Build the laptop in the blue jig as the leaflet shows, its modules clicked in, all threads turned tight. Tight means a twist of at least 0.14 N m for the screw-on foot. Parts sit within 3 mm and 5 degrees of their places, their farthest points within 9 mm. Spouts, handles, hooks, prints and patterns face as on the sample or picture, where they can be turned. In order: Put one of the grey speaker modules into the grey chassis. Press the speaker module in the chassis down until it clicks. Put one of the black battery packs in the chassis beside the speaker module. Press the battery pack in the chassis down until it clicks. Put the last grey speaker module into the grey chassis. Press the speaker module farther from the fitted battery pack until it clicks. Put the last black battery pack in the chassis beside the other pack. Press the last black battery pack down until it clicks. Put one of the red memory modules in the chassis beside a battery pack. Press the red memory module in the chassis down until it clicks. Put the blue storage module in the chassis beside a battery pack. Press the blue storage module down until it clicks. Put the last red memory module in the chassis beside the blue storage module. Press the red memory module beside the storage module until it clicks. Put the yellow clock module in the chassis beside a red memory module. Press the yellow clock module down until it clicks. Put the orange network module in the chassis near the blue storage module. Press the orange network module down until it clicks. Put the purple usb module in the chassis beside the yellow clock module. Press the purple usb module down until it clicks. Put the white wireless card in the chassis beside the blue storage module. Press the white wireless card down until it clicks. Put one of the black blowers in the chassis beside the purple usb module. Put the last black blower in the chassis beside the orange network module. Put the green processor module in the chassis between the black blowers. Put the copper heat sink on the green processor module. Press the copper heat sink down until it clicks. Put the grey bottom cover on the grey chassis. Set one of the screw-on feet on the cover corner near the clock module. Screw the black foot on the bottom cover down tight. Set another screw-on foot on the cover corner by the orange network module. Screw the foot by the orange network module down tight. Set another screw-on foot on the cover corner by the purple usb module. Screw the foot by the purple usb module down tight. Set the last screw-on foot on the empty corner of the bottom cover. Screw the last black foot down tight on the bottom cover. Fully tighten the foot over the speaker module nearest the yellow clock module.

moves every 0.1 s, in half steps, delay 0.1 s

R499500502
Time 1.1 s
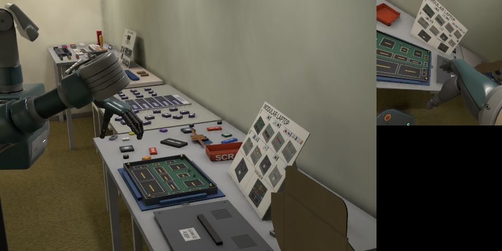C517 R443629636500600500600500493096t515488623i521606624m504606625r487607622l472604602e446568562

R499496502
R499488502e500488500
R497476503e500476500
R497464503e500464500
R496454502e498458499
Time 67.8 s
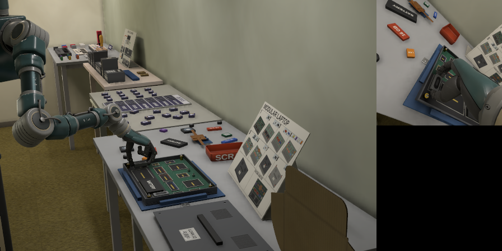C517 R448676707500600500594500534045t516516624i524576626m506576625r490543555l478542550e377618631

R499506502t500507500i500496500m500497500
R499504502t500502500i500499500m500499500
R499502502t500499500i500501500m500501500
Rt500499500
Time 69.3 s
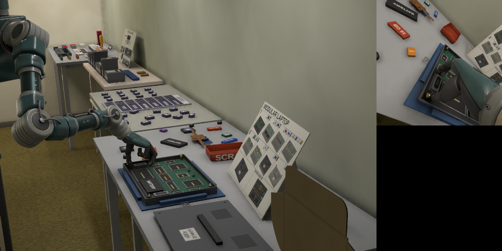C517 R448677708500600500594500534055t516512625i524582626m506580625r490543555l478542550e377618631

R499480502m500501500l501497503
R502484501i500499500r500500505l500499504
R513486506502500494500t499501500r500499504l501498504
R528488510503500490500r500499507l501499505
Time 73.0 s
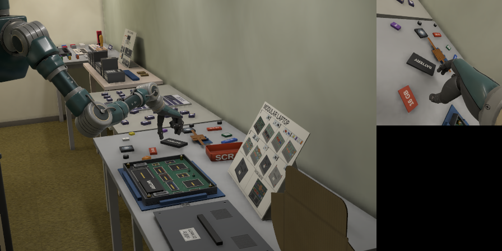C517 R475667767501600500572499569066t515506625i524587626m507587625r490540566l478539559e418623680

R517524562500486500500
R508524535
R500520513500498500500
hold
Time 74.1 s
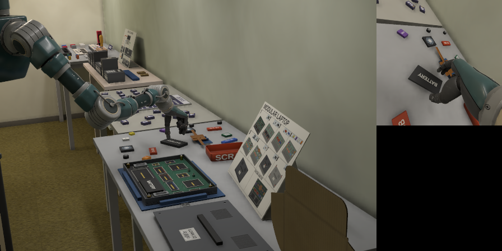C517 R479672778500600500566500575066t515506625i524587626m507587625r490540566l478539559e419623690

R487530523
R488536521t500502500i500499500m500497500
R490538512t500504500i500497500m500495500
R493530505t500504500
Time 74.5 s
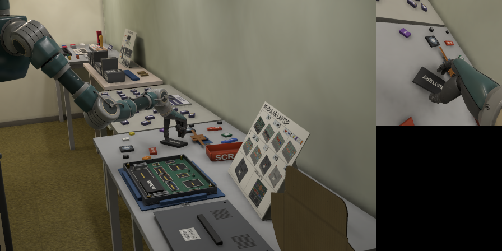C517 R477679782500600500567501574065t515507625i524587626m507586625r490540566l478539559e417625695

R496516499t500504500i500496500m500495500
R498506499t500504500i500496500m500495500
Rt500504500i500496500m500495500
Rt500504500i500496500m500495500
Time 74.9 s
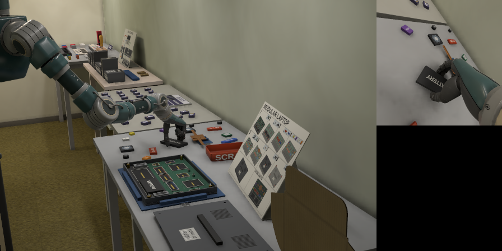C517 R477682783500600500567500574056t515511625i524583626m507581625r490540566l478539559e417625695

Ri500495500m500495500
Rt500499500m499500500
Ri500495500
Rt499500500i500499500
Rt500506500i500497500m500497500r500500499
Rt500511499i499495499m500495499r500500497l501501498
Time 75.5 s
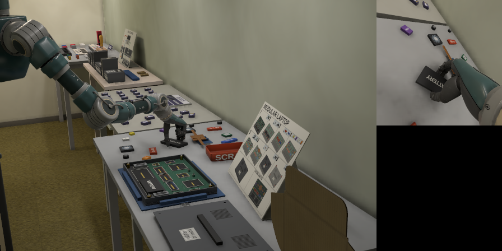C517 R477682783500600500567500574054t515511625i524580626m506580625r490540566l478539559e417625695

Rt501513499i499493499m500493499
Rr500500497l501501497
Rt501512498i500493499m500493499r500500497
Rl500500498
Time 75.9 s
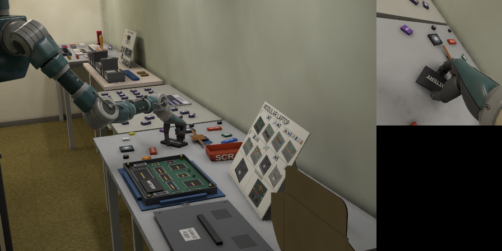C517 R477682783500600500567500574050t515513624i524578625m506578625r490540562l479540556e417625695

Rr500500497l500500498
hold
R496500499t500513499r500501497l500501498
R497490497
R497474497r500501497l500501498
R497444495
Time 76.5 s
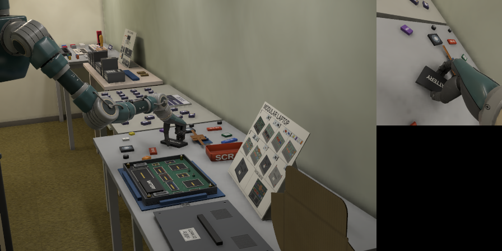C517 R477681783500600500567500574050t515513624i524578625m506578625r490541558l478541553e417625694

R494422485
R486428450t501513499r499501499l500501499
R477452414
R470476391
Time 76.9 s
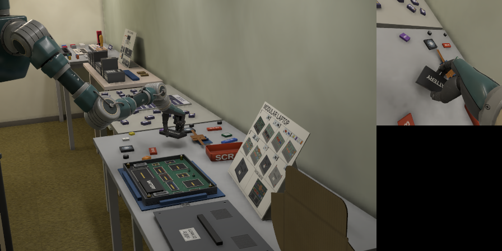C517 R475668776500600500567500574050t515513624i524578625m506578625r490542557l478542551e418624683

R469490385500502500500
R469498385
R470500388500504500500
R470498388500510500500
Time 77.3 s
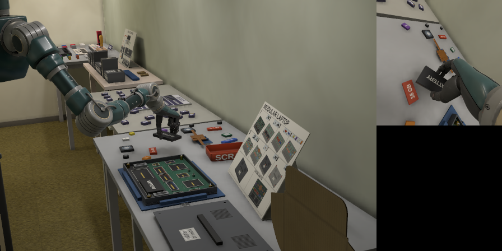C517 R469666754500600500568500574050t515513624i524578625m506578625r490542556l478542551e414620659

R468500387499520502500
R468500387499524502500
R468500387500526500500
R469498385498528499500
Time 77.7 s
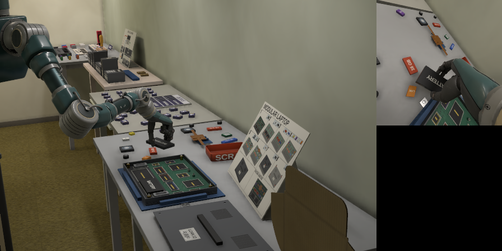C517 R463666731500600500577500564050t515513624i524578625m506578625r490542556l478542551e404615640

R468500384497528500500
R466500386499528502500
R468502387500526500500
R467504388498526499500e412472450
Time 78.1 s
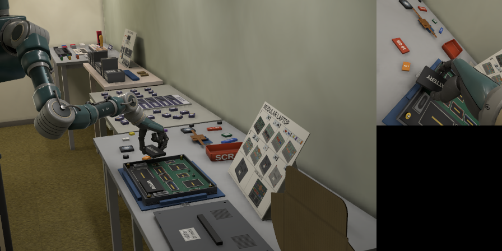C517 R457666709500600501587500549050t515513624i524578625m506578625r490542556l478542551e387609626

R470510394497526500500
R476526419497520500500
R483542448
R492542475500504500500
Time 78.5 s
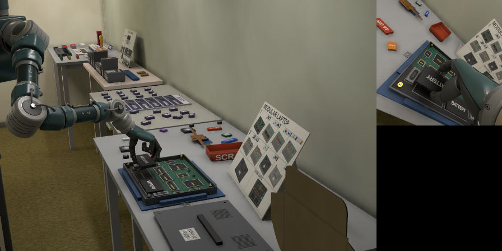C517 R452669690500600500594500535050t515513624i524578625m506578625r490542556l478542551e373607621

R496532492
R499516502
hold
hold
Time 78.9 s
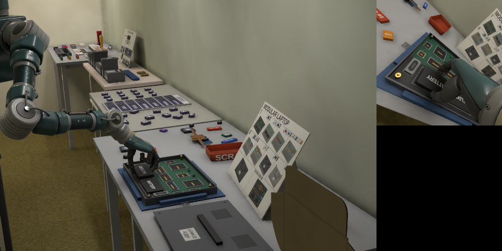C517 R452675687500600501594500534050t515513624i524578625m506578625r490542556l478542551e371608622

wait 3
R500498503
hold
R500500503
hold
hold
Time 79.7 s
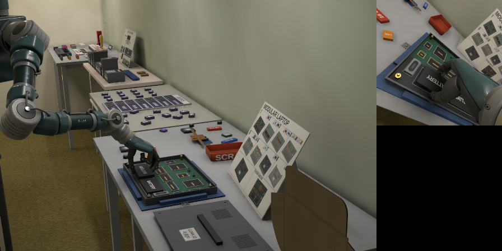C517 R452675688500600501594500534050t515513624i524578625m506578625r490542556l478542551e371608622

hold
hold
hold
Rt502513498r500501499
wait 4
